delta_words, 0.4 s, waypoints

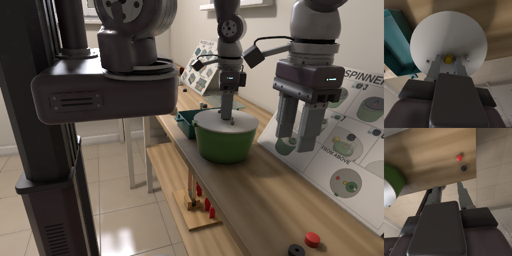R 176 173 377, 1 100 0, 27 0 -96, 45. L 102 233 673, 0 100 0, -8 0 -100, 35. Base. Camera 364, 1 39 92, 100 -2 0

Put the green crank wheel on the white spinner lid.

R left 1 away 1 tipaway 0 L left 9 up 33 away 46 ccw 11 open 7 B500500500
